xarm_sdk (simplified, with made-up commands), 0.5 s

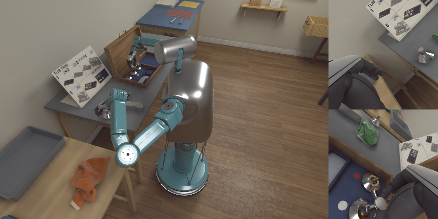R 544 -464 898, 0 0 -100, 45 89 0, 11, tips 15 27 124, 16 63 125, 7 44 63. L 442 239 1023, 0 0 -100, -98 21 0, 96, tips 15 12 123, 21 -106 124, 4 -106 125. Base. Camera -1 936 1824, 13 -71 -69, -98 -20 1
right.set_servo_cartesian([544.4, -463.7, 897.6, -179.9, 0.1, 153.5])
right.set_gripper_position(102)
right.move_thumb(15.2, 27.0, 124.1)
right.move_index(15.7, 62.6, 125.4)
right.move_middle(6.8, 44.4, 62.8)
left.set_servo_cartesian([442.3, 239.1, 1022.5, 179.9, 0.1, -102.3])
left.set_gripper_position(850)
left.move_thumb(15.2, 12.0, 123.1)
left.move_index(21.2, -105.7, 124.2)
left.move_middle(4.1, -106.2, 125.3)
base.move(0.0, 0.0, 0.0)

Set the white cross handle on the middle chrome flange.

right.set_servo_cartesian([544.4, -463.5, 886.4, -179.9, 0.2, 153.4])
right.set_gripper_position(0)
right.move_thumb(17.0, 41.9, 120.0)
right.move_index(17.7, 48.1, 121.0)
right.move_middle(6.8, 44.4, 62.7)
left.set_servo_cartesian([442.4, 239.4, 1022.6, 179.9, 0.1, -102.3])
